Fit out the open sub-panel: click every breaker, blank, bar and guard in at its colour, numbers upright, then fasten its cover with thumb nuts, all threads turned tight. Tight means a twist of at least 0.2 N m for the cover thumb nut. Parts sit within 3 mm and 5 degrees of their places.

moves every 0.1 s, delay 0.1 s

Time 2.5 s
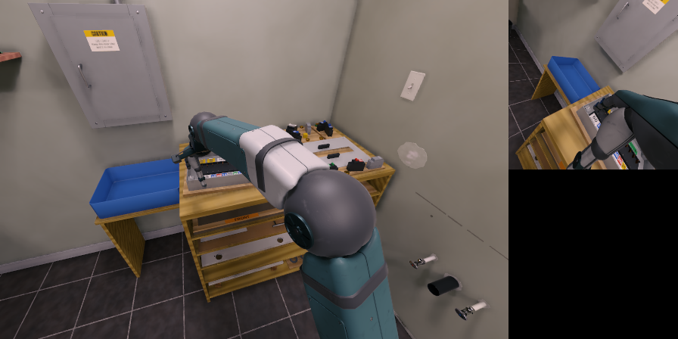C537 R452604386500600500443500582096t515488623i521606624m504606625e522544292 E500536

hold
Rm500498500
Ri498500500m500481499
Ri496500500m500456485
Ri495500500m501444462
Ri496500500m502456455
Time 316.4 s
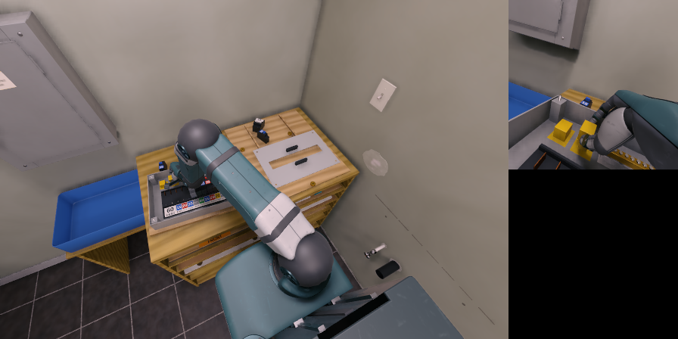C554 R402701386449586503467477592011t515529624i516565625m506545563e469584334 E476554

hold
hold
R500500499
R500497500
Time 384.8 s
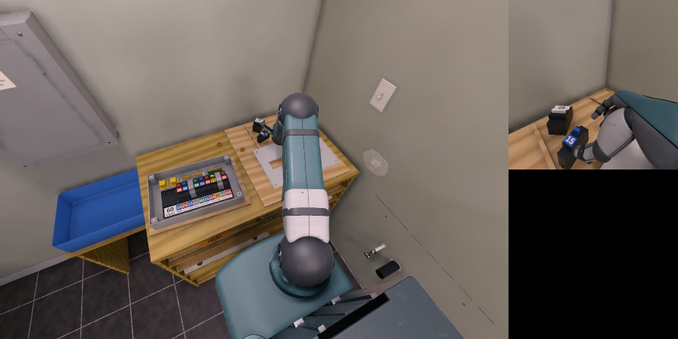C554 R520691457452575546565495576037t515511625i515583626m506544574e528584358 E476554

hold
R500500500
hold
R499501500i500499500
R495503504500499500500
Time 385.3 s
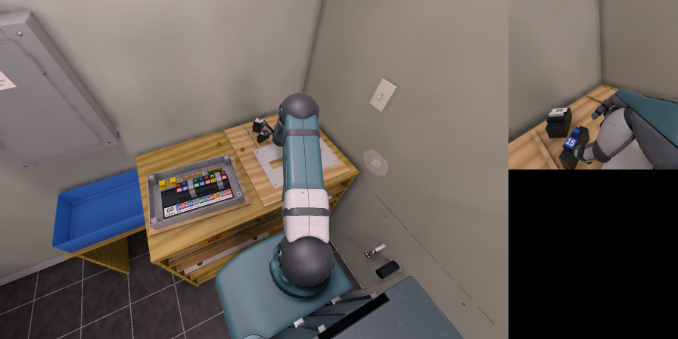C554 R520692456449571549569500572037t515511625i515583626m506544574e528584358 E476554

R491506509500498500500
R486513513500498500500
R485518514500497500500
R490517510
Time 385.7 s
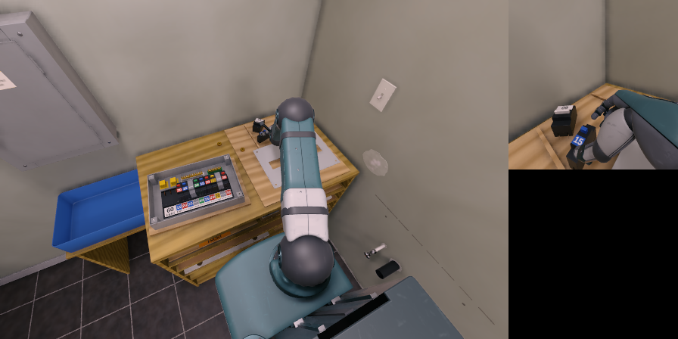C554 R516696460448571547567500574037t515511625i515582626m506544574e527588360 E476554

R496513504
R500507500500500500500
hold
hold
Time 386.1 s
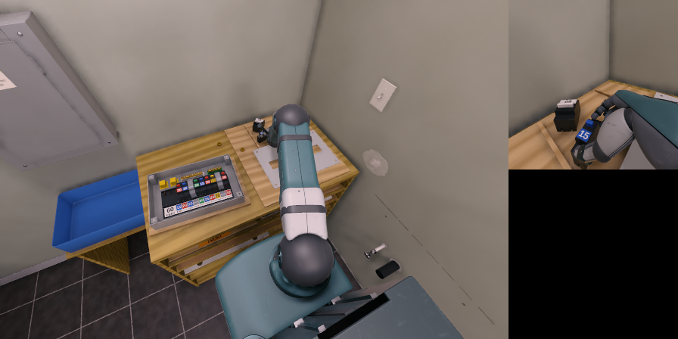C554 R514700462448571546566500575037t515511625i515582626m506544574e525595362 E476554

Rt500505500i500496500
hold
Ri500495500
Rt500504500i500495500
Rt500504500i500494500
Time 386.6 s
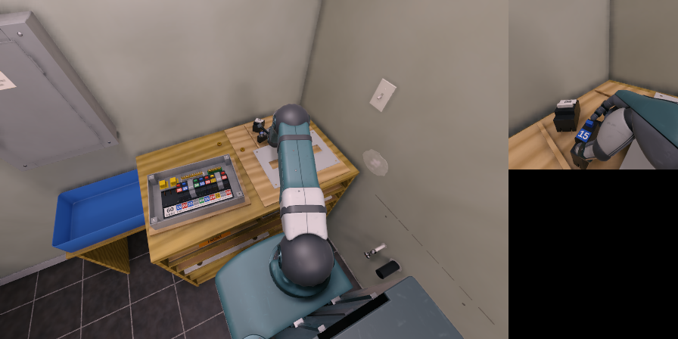C554 R514700462448571546566500575031t516515625i515578626m506544574e525595362 E476554

Ri500494500
Rt500501500i500498500
Rt500505499i500494499m500500499
Rt500509499i500491498m500500497
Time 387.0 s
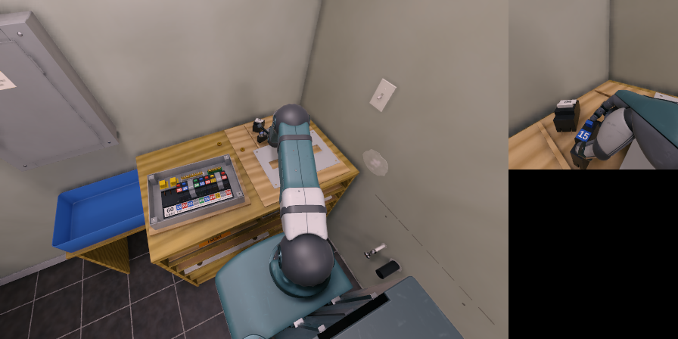C554 R514700462448571546566500575028t515517625i515575626m506544574e525595362 E476554

Rt500511498i501489498
Rt500512498i501488498m500500497
Rm500500497
Rm500500497
Rm500500497
hold
